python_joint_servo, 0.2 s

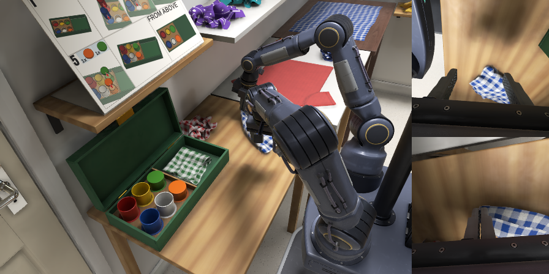R joints -21 34 -32 87 -2 51 -91, 548 -259 47, 18 0 -98, -98 7 -17, 2. L joints -6 20 36 109 -16 58 -35, 346 -8 122, 0 -29 -96, 100 8 -2, 76. Torso joints 331. Base. Camera 93 744 802, 42 -65 -64, -87 -49 -8
right.servo_j([-0.361, 0.587, -0.559, 1.522, -0.034, 0.889, -1.596])
right.gripper.move(0.002)
left.servo_j([-0.112, 0.343, 0.625, 1.900, -0.284, 1.010, -0.619])
left.gripper.move(0.076)
torso.move(0.331)
base.move(0.000, 0.000, 0.000)

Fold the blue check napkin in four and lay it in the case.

right.gripper.move(0.004)
left.servo_j([-0.250, 0.411, 0.568, 1.869, -0.360, 1.012, -0.357])
left.gripper.move(0.070)
